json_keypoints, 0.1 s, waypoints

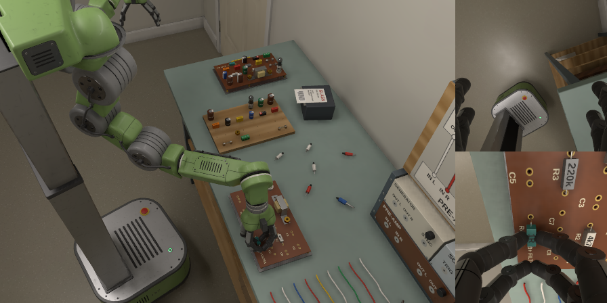R 274 -578 51, -7 -25 -97, 96 -28 0, 5, tips 18 -10 147, 18 12 147, -18 5 146, -18 -6 146. L 441 447 191, 0 0 -100, 80 -60 0, 126, tips 18 74 147, 18 -74 147, -18 -74 147, -18 74 147. Base. Camera -102 -962 1124, 36 52 -77, 82 -58 -1
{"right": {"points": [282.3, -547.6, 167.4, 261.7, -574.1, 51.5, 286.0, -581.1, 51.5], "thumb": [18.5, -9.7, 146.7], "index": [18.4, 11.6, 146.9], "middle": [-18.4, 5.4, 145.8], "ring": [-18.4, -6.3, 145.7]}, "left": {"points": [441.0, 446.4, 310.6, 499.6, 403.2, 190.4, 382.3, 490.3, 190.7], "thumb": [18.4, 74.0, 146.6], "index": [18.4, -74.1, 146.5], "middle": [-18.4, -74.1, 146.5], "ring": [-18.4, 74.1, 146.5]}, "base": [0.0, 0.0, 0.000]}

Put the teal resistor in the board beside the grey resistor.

{"right": {"points": [281.7, -547.9, 160.5, 263.7, -575.2, 44.6, 282.9, -580.7, 44.7], "thumb": [18.5, -1.6, 143.0], "index": [18.4, 0.3, 142.3], "middle": [-18.4, -2.3, 142.1], "ring": [-18.4, 1.4, 142.1]}, "left": {"points": [440.3, 446.8, 310.7, 499.1, 403.6, 190.6, 381.7, 490.6, 190.8]}, "base": [0.8, 0.2, 0.000]}
